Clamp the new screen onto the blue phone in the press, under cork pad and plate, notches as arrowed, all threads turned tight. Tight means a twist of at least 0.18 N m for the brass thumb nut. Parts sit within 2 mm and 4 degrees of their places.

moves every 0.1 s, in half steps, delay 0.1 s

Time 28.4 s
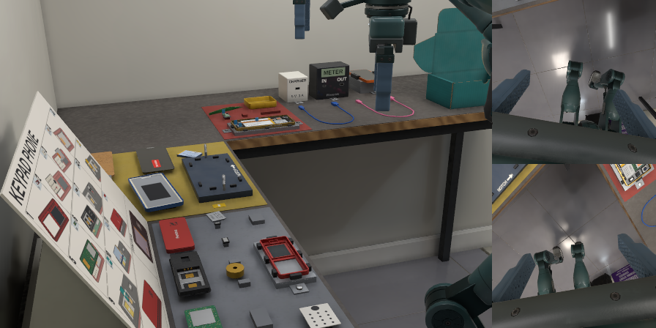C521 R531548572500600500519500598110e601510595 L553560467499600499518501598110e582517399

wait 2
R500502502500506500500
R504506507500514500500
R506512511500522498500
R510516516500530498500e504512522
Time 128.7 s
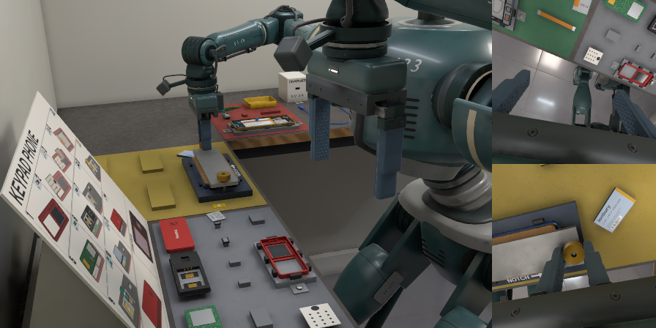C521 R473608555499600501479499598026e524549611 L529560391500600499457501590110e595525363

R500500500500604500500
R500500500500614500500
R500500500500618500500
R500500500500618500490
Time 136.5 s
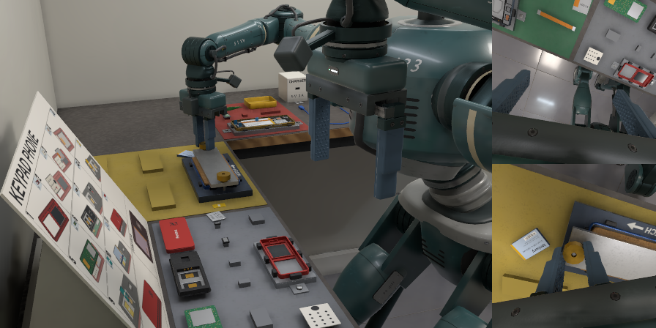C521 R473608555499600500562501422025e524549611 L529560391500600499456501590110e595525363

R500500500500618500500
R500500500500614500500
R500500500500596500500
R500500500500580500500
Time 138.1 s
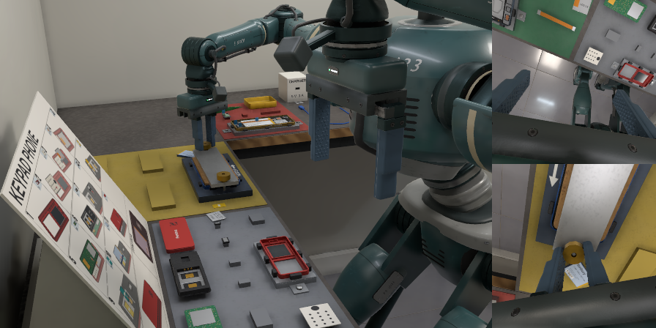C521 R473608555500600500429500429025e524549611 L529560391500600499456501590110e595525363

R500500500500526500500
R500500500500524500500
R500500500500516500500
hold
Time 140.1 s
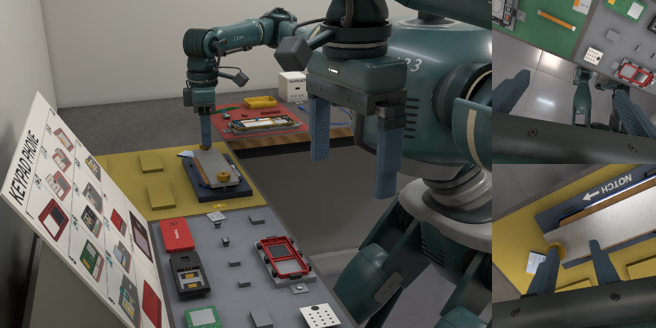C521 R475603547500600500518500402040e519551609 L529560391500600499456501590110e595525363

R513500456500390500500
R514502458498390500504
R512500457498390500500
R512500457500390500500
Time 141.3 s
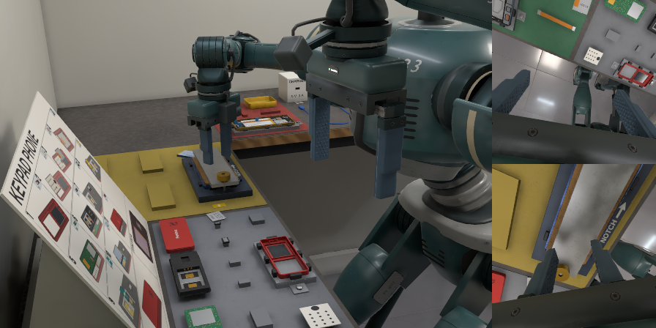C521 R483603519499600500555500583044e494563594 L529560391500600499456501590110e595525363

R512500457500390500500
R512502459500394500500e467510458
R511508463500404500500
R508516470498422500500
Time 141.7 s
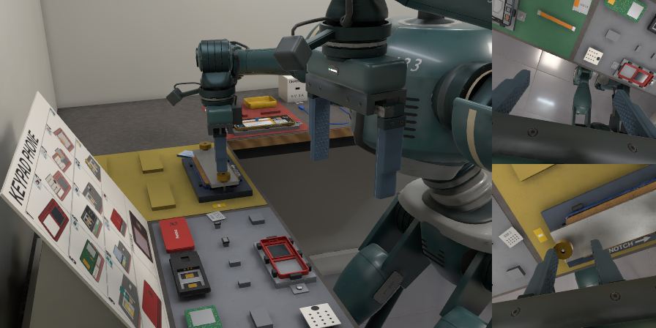C521 R485603511500600500481500598044e486566585 L528560391500600499457501590110e595525363

R505524483500454500500
R501524494500484500473
R502516500
hold
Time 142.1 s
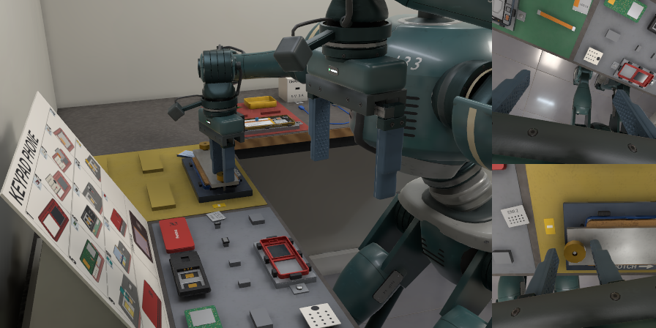C521 R486607507500600500455500589038e484568581 L529560391500600499457501590110e595525362

hold
hold
hold
hold
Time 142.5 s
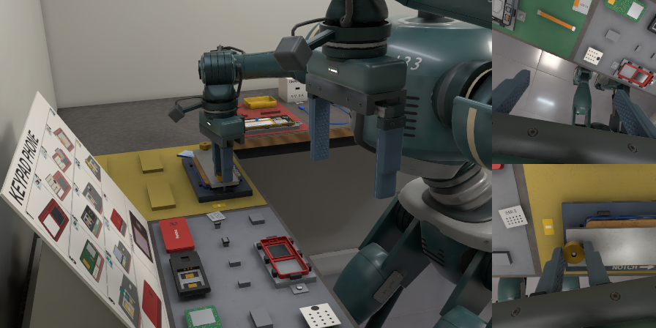C521 R486608508499600500455500589026e484569581 L529560391500600499457501590110e595524362

hold
R500500498500522500500
R500500498500550500500
R500500500500580500500
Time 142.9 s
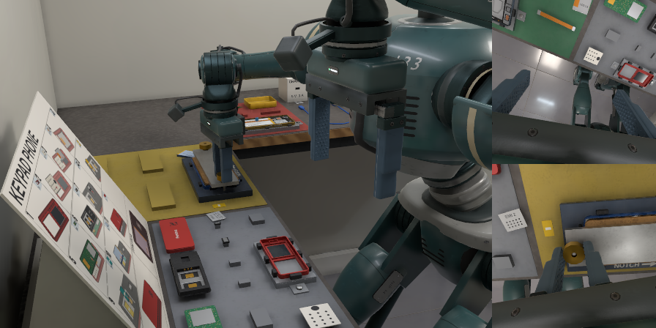C521 R486608507499600500465500594026e484569581 L529560391500600499457501590110e595524362

R500500500500602500500
R500500500500616500500
R500500500500618500490
R500500498500616500500e498496500
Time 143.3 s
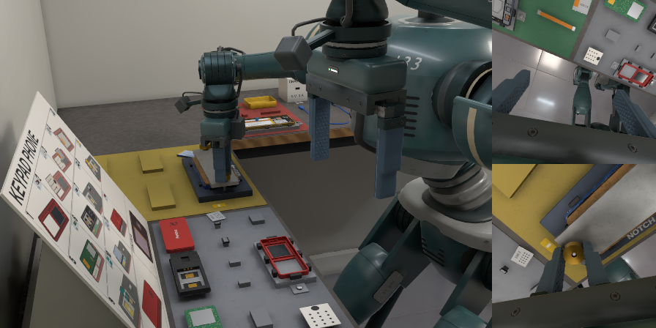C521 R486608508499600500536501593025e484569581 L529560391500600499457501590110e595524362

R500500498500616500500
R500500498500618500500
R500500498500618500500
R500500498500616500500
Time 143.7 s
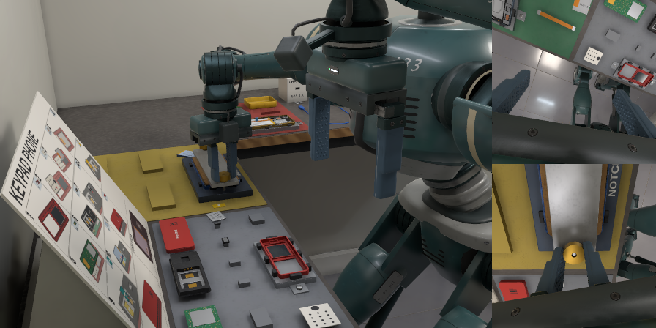C521 R486608508499600500593501536025e484569581 L529560391500600499457501590110e595525363

R500500498500616498500
R500500498500618498500
R500500498500618498500
R500500498500618498500e499496496
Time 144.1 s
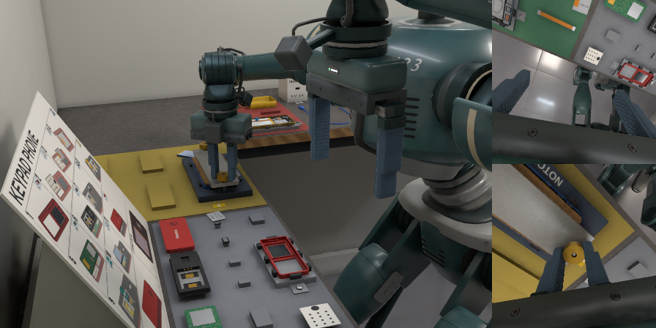C521 R486608508499600500590501456025e484570581 L529560391500600499457501590110e595525363

R500500498500616498500
R500500498500598500500
R498500498500578500500
R498500498500552500500
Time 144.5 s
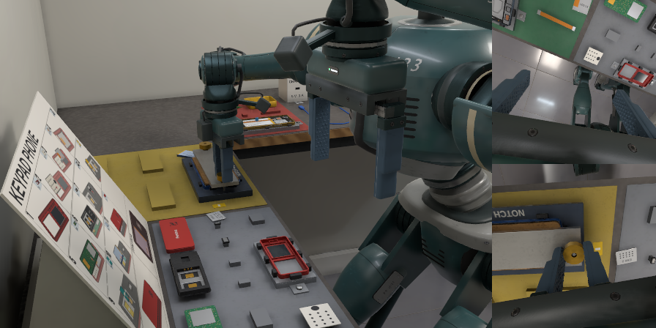C521 R486608508499600500536500407025e484569581 L529560391500600499457501590110e595525363

R500500500500492500500
hold
hold
hold
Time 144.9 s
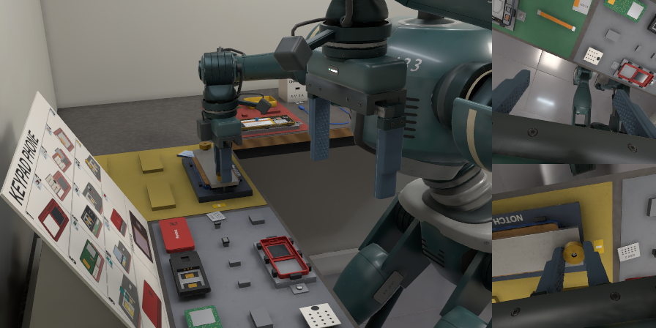C521 R486608508499600500533500406025e484570581 L529560391500600499456501590110e595525363

hold
R500500500500508500500
R500500500500518500500
R500500500500526500500
R500500500500526500500
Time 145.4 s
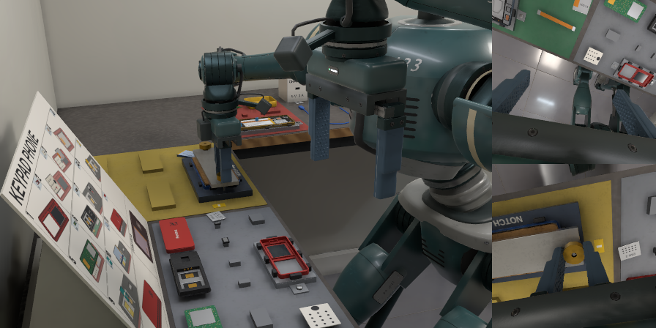C521 R486608508499600500529500404025e484570581 L529560391500600499456501590110e595525363

R500500500500518500500
hold
hold
R500500500500512500500
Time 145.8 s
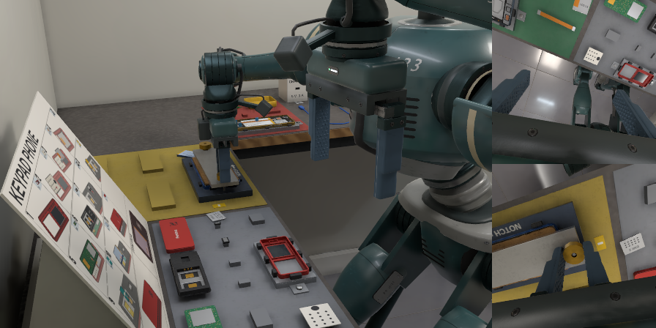C521 R486608508499600500518500402025e484570581 L529560391500600499456501590110e595525363

R500500500500520500500
R500500500500526500500
R500500500500526500500
R500500500500518500500
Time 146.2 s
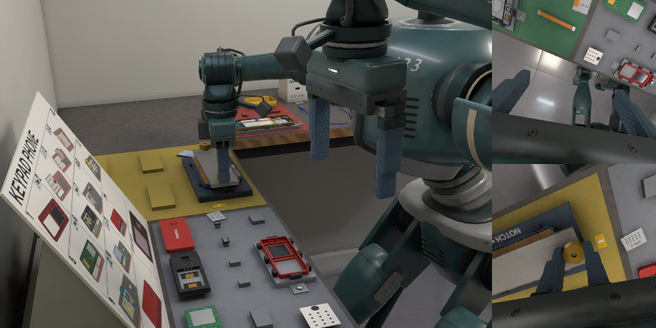C521 R486608508499600500507500400025e484570581 L529560391500600499457501590110e595525363

hold
hold
R500500500500502500515
hold
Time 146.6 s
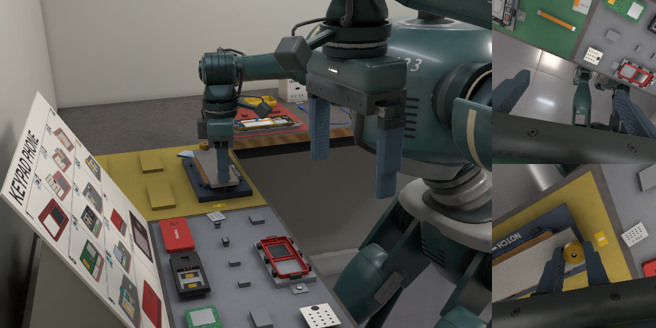C521 R486608508499600500501500400025e484570581 L529560391500600499456501590110e595525363

hold
hold
hold
hold
R499482504500496500500
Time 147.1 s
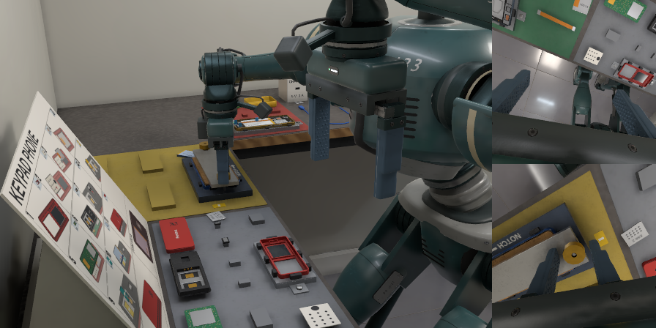C521 R486608508499600500500500400040e484570581 L529560391500600499457501590110e595525363

R497468513500492500500
R487472544500486500500
R479486576500482500504
R475494595500480500500
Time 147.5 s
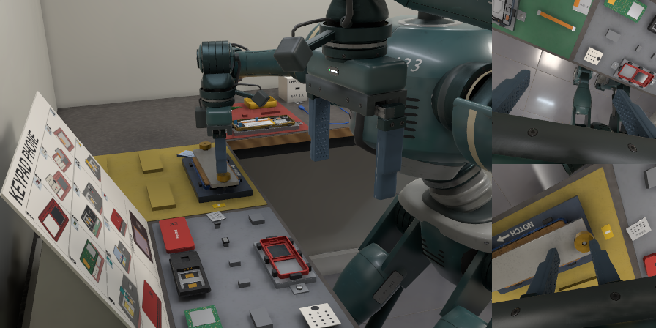C521 R484603514499600500507500400042e486567585 L529560390500600499456501590110e595525363

R472498602500480500500
R470500602500480500500
R470500602500480500500
R474498599500480500500
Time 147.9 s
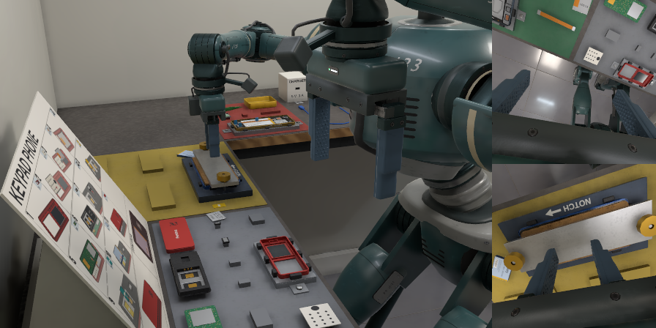C521 R479603535499600500521500402044e505558603 L529560391500600499457501590110e595525363

R474502593500482500500
R479510576502484500500e558476523
R484520552502488500500e535488513
R491524526
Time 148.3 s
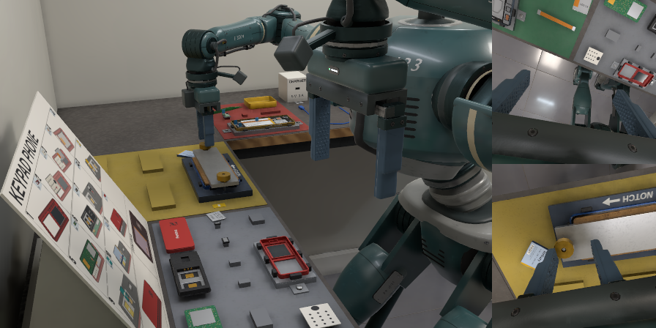C521 R474604552500600500533500406044e522549610 L529560391500600499457501590110e595525363

R498526511
R500516500
hold
hold
